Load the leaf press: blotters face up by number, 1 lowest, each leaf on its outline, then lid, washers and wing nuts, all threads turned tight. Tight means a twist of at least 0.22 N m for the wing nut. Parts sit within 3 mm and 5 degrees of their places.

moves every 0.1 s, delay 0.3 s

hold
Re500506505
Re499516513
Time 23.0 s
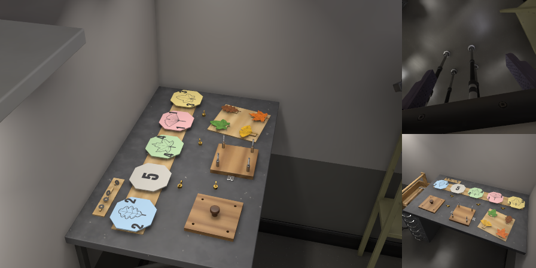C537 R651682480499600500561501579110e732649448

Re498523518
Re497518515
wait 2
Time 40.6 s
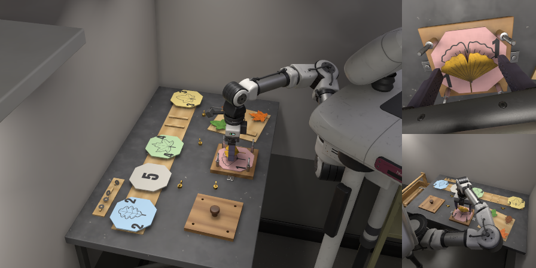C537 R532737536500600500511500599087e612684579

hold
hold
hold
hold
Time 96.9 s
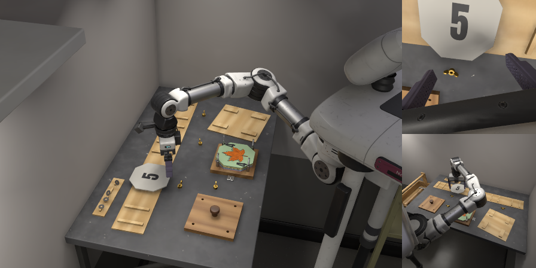C537 R478734514500600500484500599110e555682560

R500519499500499500500
R500524499
R500523500
R498518500e498506501
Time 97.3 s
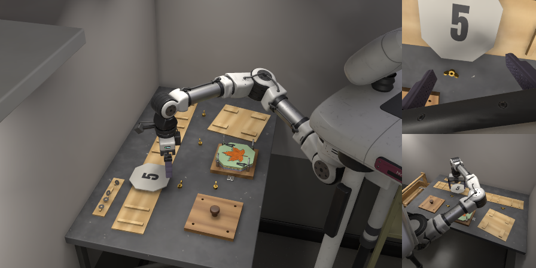C537 R478735514500600500484500599110e555683561

R497512500
R497506499
R497504499500500500490
hold
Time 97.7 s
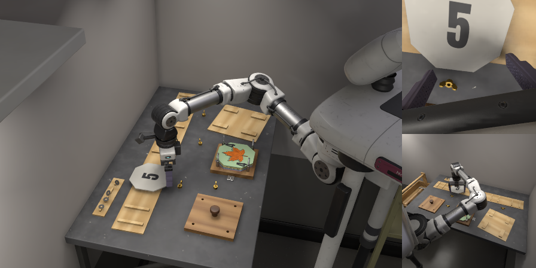C537 R477745513500600500484500599110e554688562

hold
hold
hold
hold
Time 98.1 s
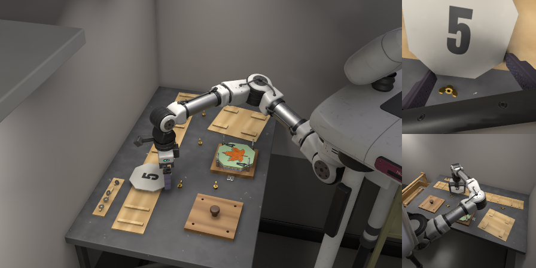C537 R476747513500600500483500599110e553688561

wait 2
R500498500
R500489500
R501477500
R504464501500500500490e505482497
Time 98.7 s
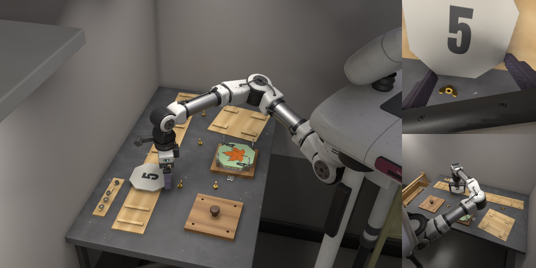C537 R476746513500600500483500599107e553688561

R508457502e509478498
R515466505e514483503
R522480508e520490510
R535492512e531494518
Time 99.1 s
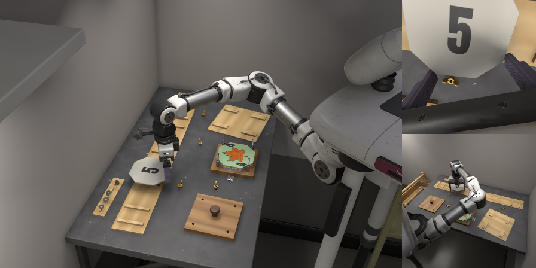C537 R476740513500600500484500599107e554684561

R546498516e541496523
R555500518e550499525
R559501520500501499500e555501524
R561501520e559502521
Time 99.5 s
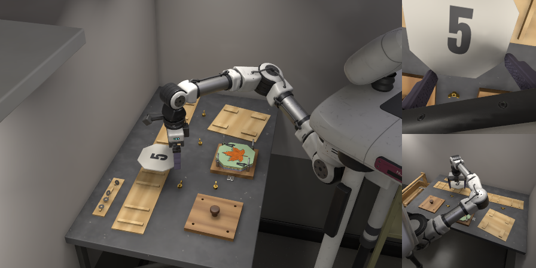C537 R486727517500600500484500599106e563679564

R561501520e561504517
R561501520500501499500e563507513
R561501520e565510509
R558500519
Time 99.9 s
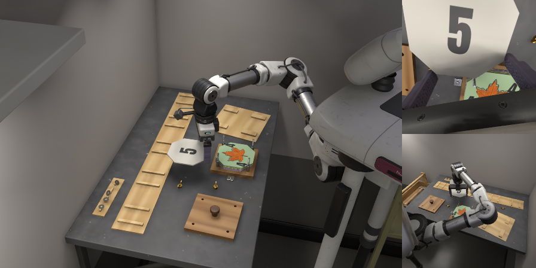C537 R511727525499600500484500599106e586679574

R552500517
R539501514
R526501509
R513500504
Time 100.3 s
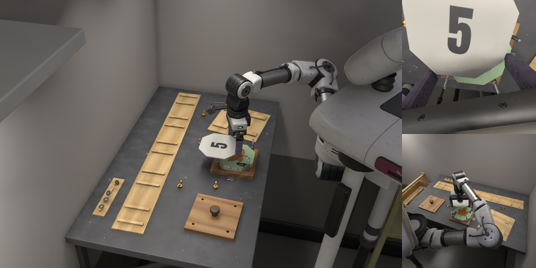C537 R537727533500600500485500599106e614683578

R504500501500501500500
hold
hold
R500511501e502502500
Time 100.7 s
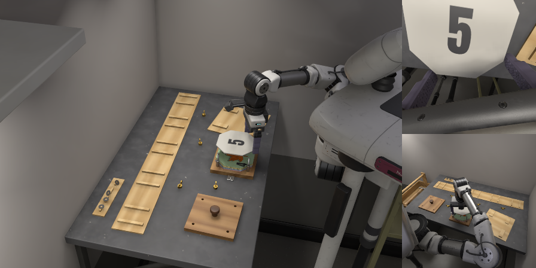C537 R549727537500600500485500599106e627688578

R500522501
R500524501
R500520500
R500513500
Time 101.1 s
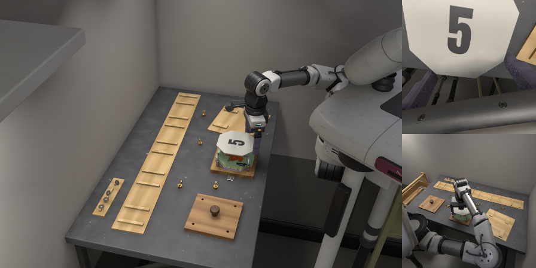C537 R549729537500600500486500599106e628688578

R499506500
hold
hold
hold
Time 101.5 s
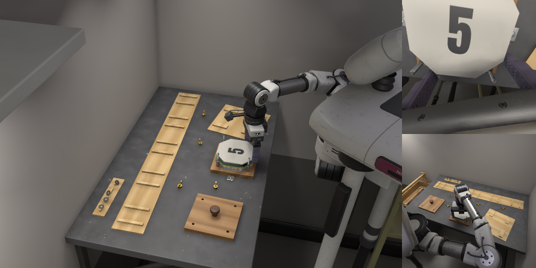C537 R549738537500600500486500599106e628692579

R500501500
R501502499
R501503499
R500503500500500500510
hold
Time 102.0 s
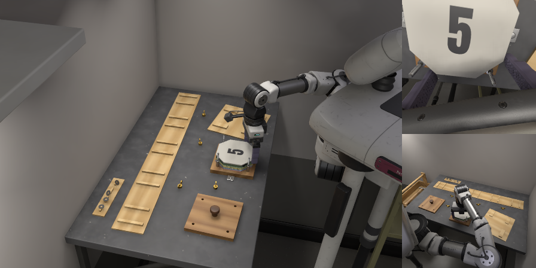C537 R549738537500600500486500599106e628693579

hold
hold
hold
hold
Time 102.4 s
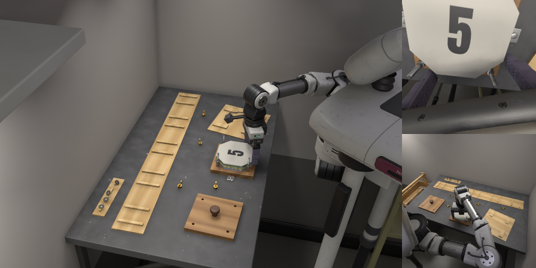C537 R549739537500600500486500599107e628693579

R500493500
R500486500
R500479499
R499476498500499500460e498486497
R494480488500497500460e488484498
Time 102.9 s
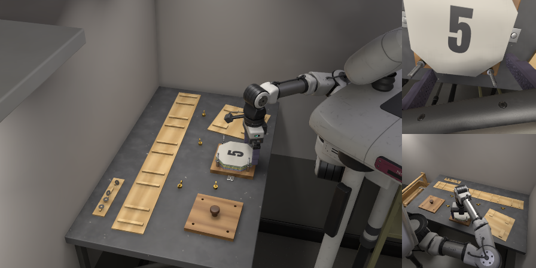C537 R549738537500600500486500599110e628693579

R488487476500494500460e474484500
R481493462500490500500e457483501
R476496452500486500500e444482499
R473499446500485500460e435482494
